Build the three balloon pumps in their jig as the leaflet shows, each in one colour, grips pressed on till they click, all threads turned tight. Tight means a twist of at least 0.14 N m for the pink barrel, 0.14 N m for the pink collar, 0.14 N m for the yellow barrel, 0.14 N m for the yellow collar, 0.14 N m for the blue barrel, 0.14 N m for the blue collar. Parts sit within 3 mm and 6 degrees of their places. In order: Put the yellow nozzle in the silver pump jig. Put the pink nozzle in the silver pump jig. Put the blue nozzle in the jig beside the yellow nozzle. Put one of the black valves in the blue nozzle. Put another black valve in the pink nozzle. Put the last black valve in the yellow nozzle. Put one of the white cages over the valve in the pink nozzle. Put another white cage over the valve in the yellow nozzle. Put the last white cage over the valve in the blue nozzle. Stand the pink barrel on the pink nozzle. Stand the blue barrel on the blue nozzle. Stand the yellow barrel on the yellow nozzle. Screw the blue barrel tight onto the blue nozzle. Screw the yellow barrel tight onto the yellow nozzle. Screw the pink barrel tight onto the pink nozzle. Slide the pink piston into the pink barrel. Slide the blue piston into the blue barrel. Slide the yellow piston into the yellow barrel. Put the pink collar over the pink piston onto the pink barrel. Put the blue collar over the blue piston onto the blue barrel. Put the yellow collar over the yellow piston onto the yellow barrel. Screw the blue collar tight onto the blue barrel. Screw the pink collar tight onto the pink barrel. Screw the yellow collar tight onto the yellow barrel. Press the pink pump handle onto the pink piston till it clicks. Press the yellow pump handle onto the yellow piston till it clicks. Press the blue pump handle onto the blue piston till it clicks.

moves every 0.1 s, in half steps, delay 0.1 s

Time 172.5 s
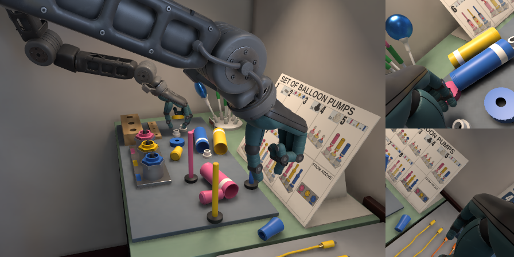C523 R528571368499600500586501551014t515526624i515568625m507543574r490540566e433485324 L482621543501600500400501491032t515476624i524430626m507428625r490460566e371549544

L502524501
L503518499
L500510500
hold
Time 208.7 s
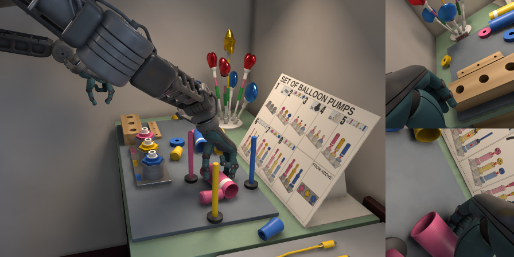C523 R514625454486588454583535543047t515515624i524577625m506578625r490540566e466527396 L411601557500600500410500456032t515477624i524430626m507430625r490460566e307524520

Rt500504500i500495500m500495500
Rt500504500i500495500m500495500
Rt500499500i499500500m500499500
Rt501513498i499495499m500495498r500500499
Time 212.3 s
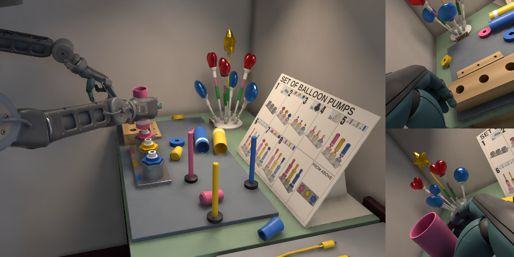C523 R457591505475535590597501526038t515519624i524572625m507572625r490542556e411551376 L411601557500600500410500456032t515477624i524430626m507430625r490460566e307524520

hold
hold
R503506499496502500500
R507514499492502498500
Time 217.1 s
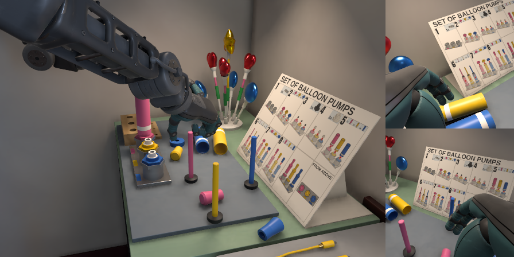C523 R498578419482589541592501539059t515510624i524584625m506584625r490540566e441490327 L495599526517593469402516493063t515492624i524414626m507414625r490460566e371552539

R555484382469492485500 L542556532
R553484381469492485500 L522552524
R554484384471492486500 L511542514
R554484388472492484500 L503524504
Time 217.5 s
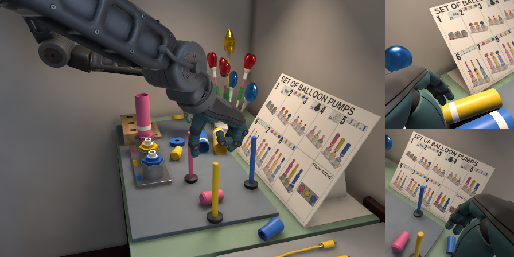C523 R509574395489597521590500544059t515510624i524584625m506584625r490540566e436481323 L503610531518593468402517494063t515492624i524414626m507414625r490460566e383550542

R550486397474492485500
R542488414477492487500
R535490428482494491500
R527492444486496493500
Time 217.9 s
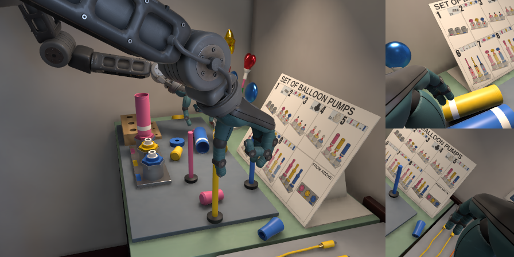C523 R520571372498600503587500549059t515510624i524584625m506584625r490540566e432478322 L503612532518593468402517494063t515492624i524414626m507414625r490460566e384550542

R520496459489498495500
R509500478 L500500500
R504500493
hold
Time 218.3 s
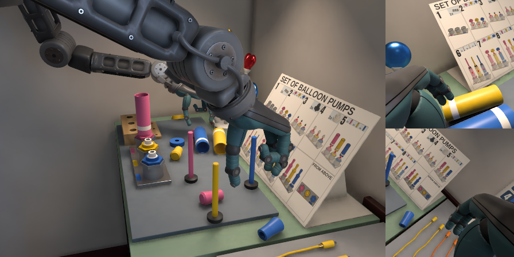C523 R522571367501600498586500550059t515510624i524584625m506584625r490540566e432477321 L503612532518593468402517494063t515492624i524414626m507414625r490460566e384550542

hold
L501502498t500499500m500501500
L501516494497500501500t500497500i500501500
L502532487t500492500i500503500m499504500r500500498
L502542487497502501500t500498500i500501500m500501500r500500501
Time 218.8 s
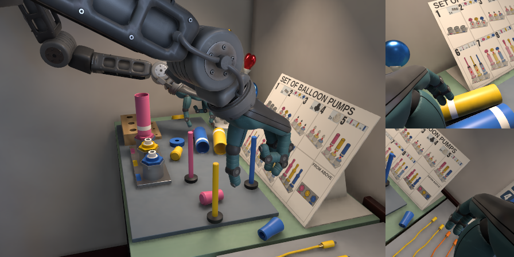C523 R522571367501600498587500550059t515510624i524584625m506584625r490540566e432477321 L503614531518593467402517494060t515490624i524415626m507415625r490460566e384550542

L501542489498502499500t500501500i500501500r500500501
L502536496
L501532498t500502500
L500526500
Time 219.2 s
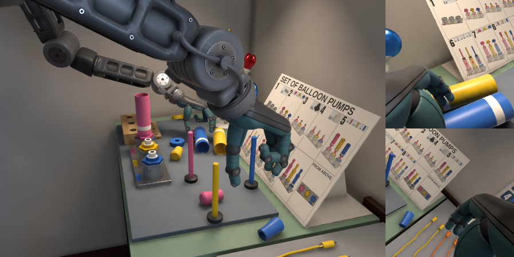C523 R522571367501600498587500550059t515510624i524584625m506584625r490540566e432477321 L503622529518592466402517494058t515489624i524416626m507416625r490460566e388549540

L500520500
hold
L498510499m499499501
Lm498499501
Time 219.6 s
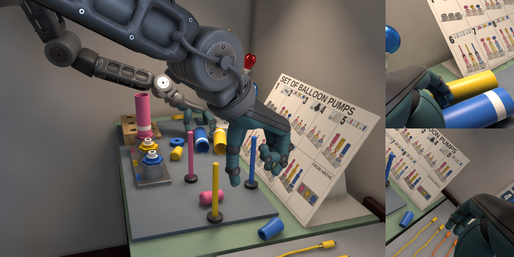C523 R522571367501600498587500550059t515510624i524584625m506584625r490540566e432477321 L504624529519592466402518494058t515490624i524416626m508417625r490460566e389549540

hold
Lm497498501
L496508498
L496506498
hold
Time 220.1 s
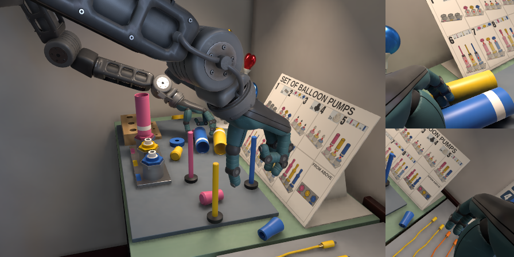C523 R522571367501600498587500550059t515510624i524584625m506584625r490540566e432477321 L503624529520592466402519494058t515490624i524416626m506417625r490460566e389549540

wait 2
L500504500
Lt500495500i500504500m500504501
Lm500505500
Li500505500m500505500
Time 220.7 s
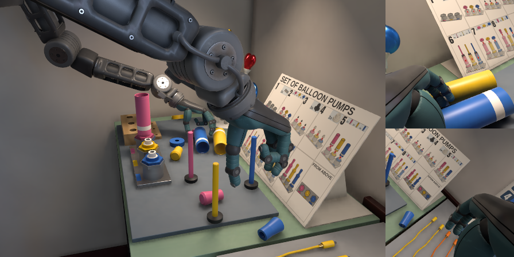C523 R522571367501600498587500550059t515510624i524584625m506584625r490540566e432477321 L503624529519592466402518494054t515487625i524418626m506418626r490460566e389549540

Lt500496500i500505500m500506500
Lt500496500i500505500m500505500
Lt500496500i500506500m500506500
Lt500496500i500506500m500506500
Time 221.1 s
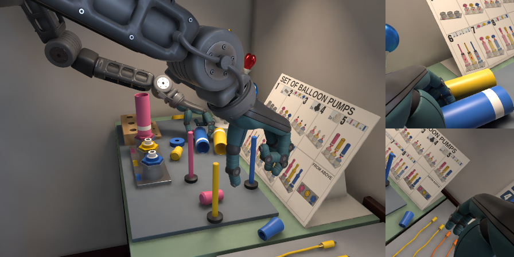C523 R522571367501600498587500550059t515510624i524584625m506584625r490540566e432477321 L503625529518592466402517494042t515483625i524425626m506425626r490460566e389549540

Lt500499500i500501500m500501500
Lt501486498i499506499m500506498r500500498
Lt502472493i499512497m500512495r500500497
L500498500t503464488i498518495m500517493r500500497
L500482500r500500497
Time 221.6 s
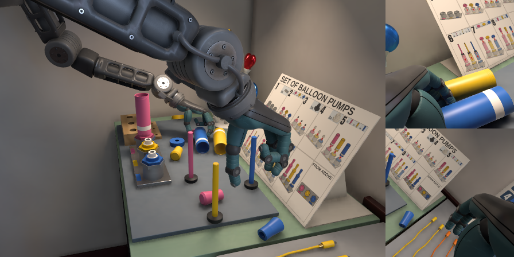C523 R522571367501600498587500550059t515510624i524584625m506584625r490540566e432477321 L503624529518592466402517494039t515481625i524427626m506427626r490460565e389549540

L498460499t503464488i498519495m499519493r500500497
L486436497r500500497e458508500
L469420491r500500497
L443410484502498501500
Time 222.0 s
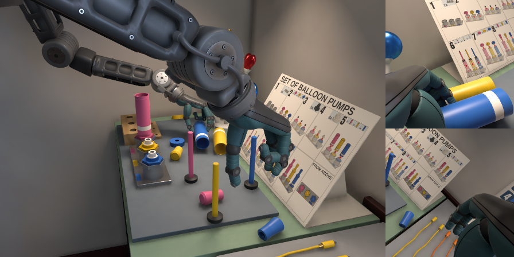C523 R523571367501600498587500550059t515510624i524584625m506584625r490540566e432477321 L503617529518592466402517494038t515480624i524427625m506427625r490460561e385550540

L432408476506498501500t504464488r500499497
L441416458521504503500
L461432439536512504500
L474452421549518504500r500499499
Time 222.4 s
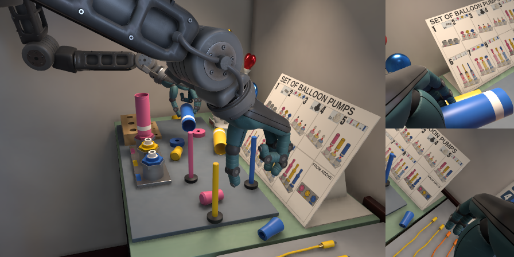C523 R522571367500600498587500550059t515510624i524584625m506584625r490540566e432477321 L490600523517595472401517496038t515480624i524428625m506427625r490459557e369552539

L471468413556520503500e497508465
L467478408560522500500e500506473
L469480409562522497500r500499499e506502487
L469482409563522493500e512502488
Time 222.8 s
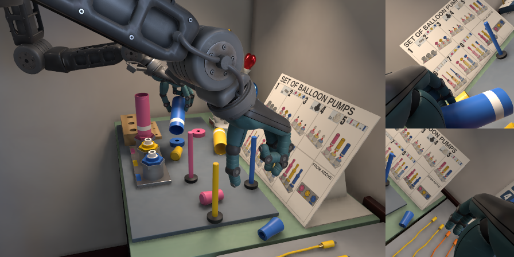C523 R522571367501600498587500550059t515510624i524584625m506584625r490540566e432477321 L484592508514599507402513515038t515480624i524428625m506427625r490458556e367554532

L469480409563520490500e521502493
L464484409562520488500e523502489
L464484414561520485500e519502478
L464486414558522481500
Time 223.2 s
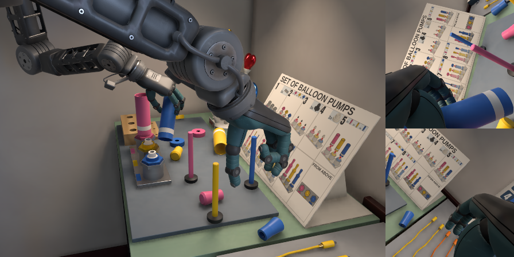C523 R522571367501600498587500550059t515510624i524584625m506584625r490540566e432477321 L478588491524586545406508534038t515480624i524428625m506427625r490457556e371554530

L464486414556520481500
L466488419553520479500
L469488427548518479500
L473494440541516480500
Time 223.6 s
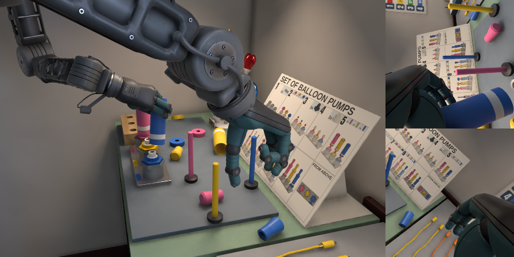C523 R522571367501600498587500550059t515510624i524584625m506584625r490540566e432477321 L471585474542558569413504549038t515480624i524428625m506427625r490457556e373555522

L477500451533512483500
L485516471520508490500
L495528487509504495500
L501524498
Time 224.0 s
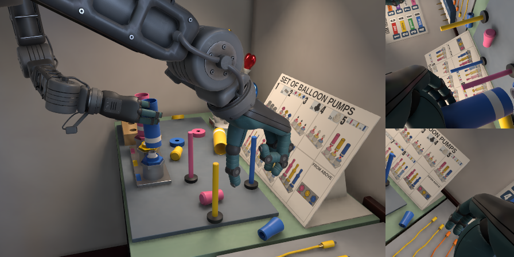C523 R522571367501600498587500550059t515510624i524584625m506584625r490540566e432477321 L467584464554535576418501558038t515480624i524428625m506427625r490457556e375555517

hold
L500502500
hold
hold
L500506500498500504500
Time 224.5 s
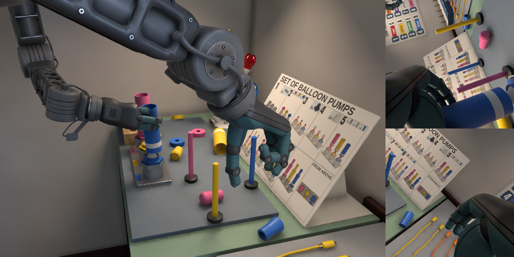C523 R522571367501600498587500550059t515510624i524584625m506584625r490540566e432477321 L467587464555534576419501558038t515480624i524428625m506427625r490457556e375555517

L500514500496500507500
L500518500496500507500
L500518500497500505500
L499516497
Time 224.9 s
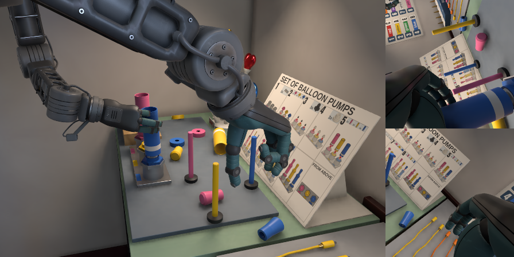C523 R522571367501600498587500550059t515510624i524584625m506584625r490540566e432477321 L467589464554537576419499558038t515480624i524428625m506427625r490457556e375555517

L501512498
L500506500
hold
L499504502
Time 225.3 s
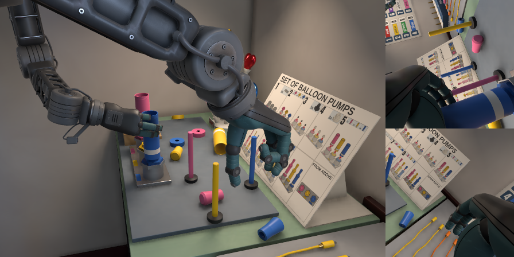C523 R522571367501600498587500550059t515510624i524584625m506584625r490540566e432477321 L467592464553539575419499558038t514480624i524428625m506427625r490457556e375555516

hold
hold
L500500500
hold
hold
hold
L500500500
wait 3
Lt503474493i499513497m500513496
Lt501492499i500504499m500504499
Lt500501500i500499500m500499500
Lt500503500i500497500m500497500
Lt500505500i500495500m500495500r500500501
Lt500511500i500488500m500488500r500502505
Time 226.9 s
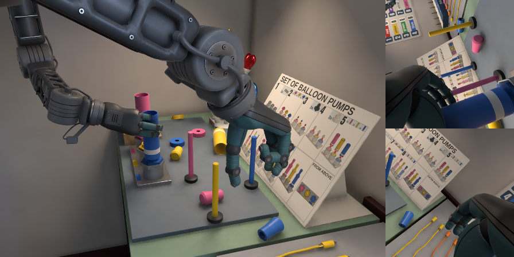C523 R522571367501600498587500550059t515510624i524584625m506584625r490540566e432477321 L467592464553539575419498558044t515484625i524425625m506425625r490457556e375555516

Lt500508500i500492500m500492500r500503506
Lt500503500r500502507
L497496496r500501505
L486486482r500500504
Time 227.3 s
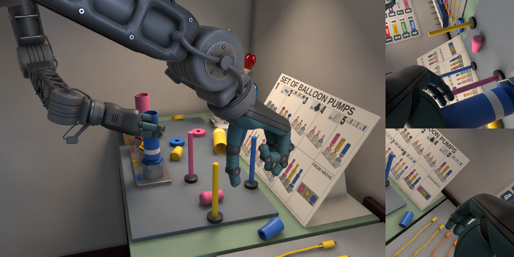C523 R522571367501600498587500550059t515510624i524584625m506584625r490540566e432477321 L467592464553539575419498558061t515492625i524416626m506416626r490460562e375555516

L479474470
L481460471496498503500
L498454490490492506500
L536466535480486515500
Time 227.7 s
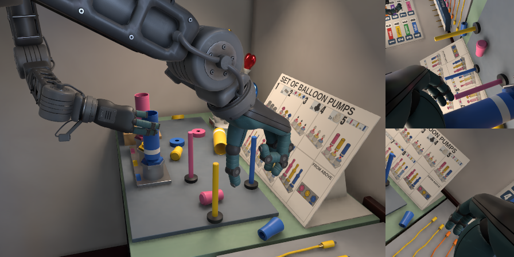C523 R522571367501600498587500550059t515510624i524584625m506584625r490540566e432477321 L464587459553540575418498558060t515491625i524416626m506416625r490460566e373555513

L570484576471480519500
L588492603466476519500
L588494603464476518500e535498519
L587494600463476517500e544496524
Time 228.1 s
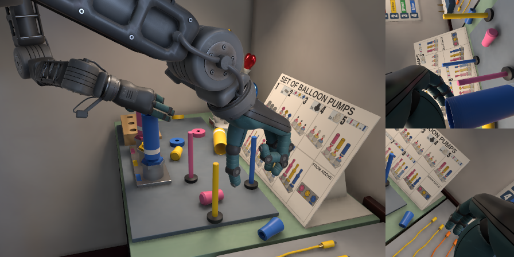C523 R522571367501600498587500550059t515510624i524584625m506584625r490540566e432477321 L475583472537558572412498547060t515491625i524416626m506416625r490460566e375555514

L587496600462476515500e568490548
L588496603463476513500e588480580
L588496603462476510500e597466603
L587494605462476510500e590454604
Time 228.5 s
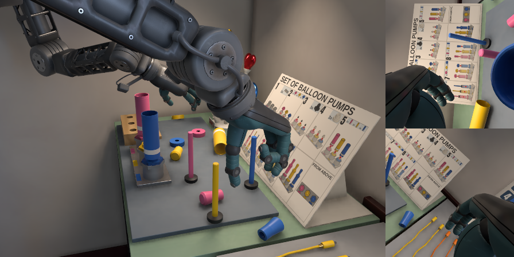C523 R522571367501600498587500550059t515510624i524584625m506584625r490540566e432477321 L491583491518579559405499531060t515491625i524416626m506416625r490460566e388552524

L584496601460476509500e570458576
L578496596463478507500e548468543
L568498584464480505500
L558498573470484503500
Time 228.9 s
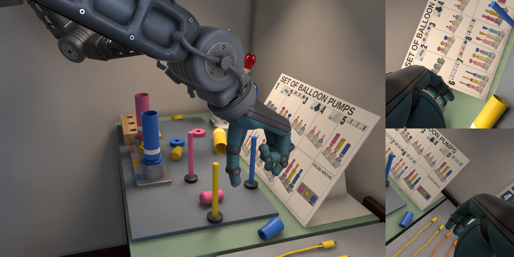C523 R522571367501600498587500550059t515510624i524584625m506584625r490540566e432477321 L510582514504593536401499513060t515491625i524416626m506416625r490460566e405543540

L550500562475486501500
L539500548482488500500
L528500534487492500500
L514500518
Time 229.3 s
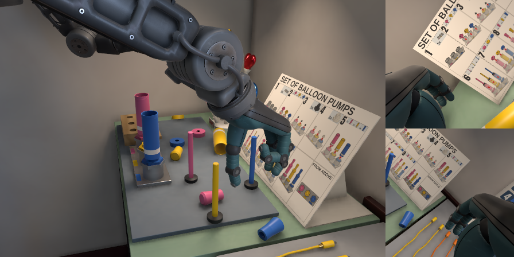C523 R522571367501600498587500550059t515510624i524584625m506584625r490540566e432477321 L519582525500598520400499503060t515491625i524416626m506416625r490460566e409540542

hold
hold
hold
hold
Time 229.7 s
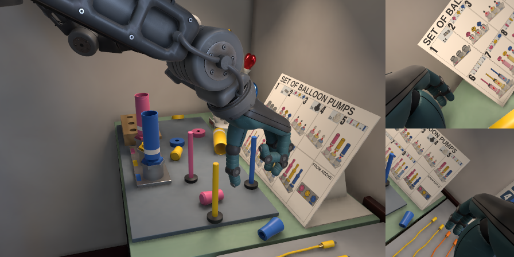C523 R522571367501600498587500550059t515510624i524584625m506584625r490540566e432477321 L520582526500598518400499503060t515491625i524416626m506416625r490460566e410540542

Le502494514
Le508482533
Le513472546
Le515468547
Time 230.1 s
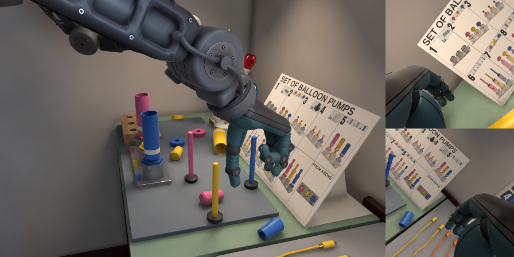C523 R522571367501600498587500550059t515510624i524584625m506584625r490540566e432477321 L520582526500598518400499503060t515491625i524416626m506416625r490460566e410539545

Le516466545
Le514470536
hold
hold
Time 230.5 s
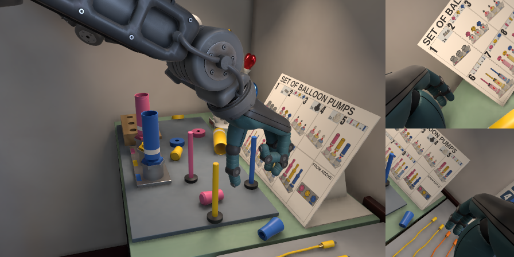C523 R522571367501600498587500550059t515510624i524584625m506584625r490540566e432477321 L520582527500598518400499503060t515491625i524416626m506416625r490460566e413532554

L501500498500500500500
hold
L500500500
hold
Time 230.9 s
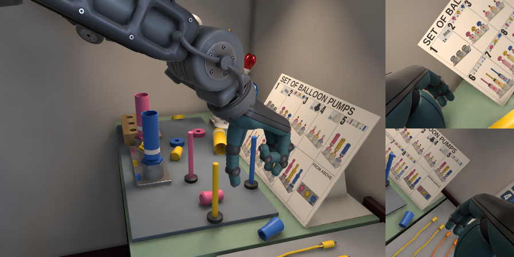C523 R522571367501600498587500550059t515510624i524584625m506584625r490540566e432477321 L520582527500598518400499503060t515491625i524416626m506416625r490460566e413532554

L500516500
L500536500
L498560499
L498574499
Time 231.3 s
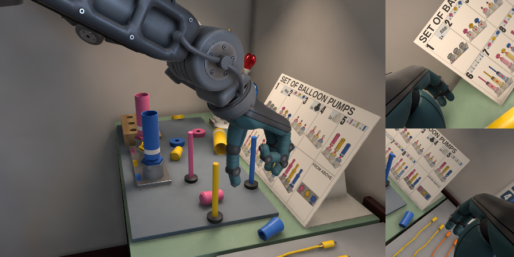C523 R522571367501600498587500550059t515510624i524584625m506584625r490540566e432477321 L520587527500598518400499503060t515491625i524416626m506416625r490460566e413533553

L500576500500498500500
L500568500e504508482
L499554502
L499542502
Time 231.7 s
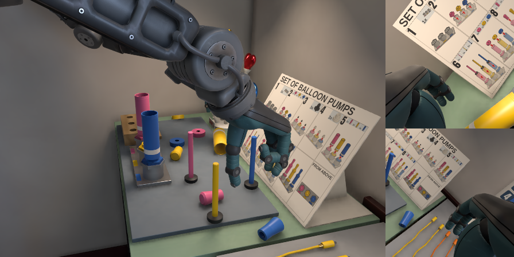C523 R522571367501600498587500550059t515510624i524584625m506584625r490540566e432477321 L520601527499598518400499502060t515491625i524416626m506416625r490460566e413535549

L500526500
L500512500
hold
hold
